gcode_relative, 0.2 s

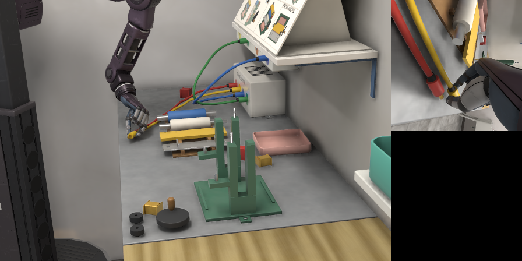R -35 -458 844, -60 3 -80, 1 -100 -4, 5, tips 12 27 104, 13 53 105, 6 37 54, -8 35 48, -18 35 44. Base. Camera -1517 -1297 1447, 86 37 -34, 38 -92 -5

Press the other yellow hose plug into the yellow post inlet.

G91 G1 X18.9 Y-2.1 Z27.0 A3.9 B-0.1 C4.2 S0.0
